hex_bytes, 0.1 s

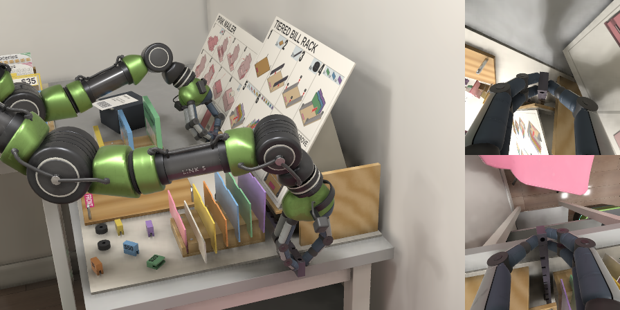R 85 650 993, -15 99 1, -95 -14 -27, 7, tips 0 -13 144, 12 12 146, -12 11 146. L -85 629 1530, 32 80 -52, 77 10 63, 7, tips 0 13 144, 12 -11 146, -12 -11 146. Base. Camera 691, -2 41 91, 100 5 0

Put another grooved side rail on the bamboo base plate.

78B80680480180580FFFF800800800800800800800800800800800800800800800FFF800800800800800800800800800800800800
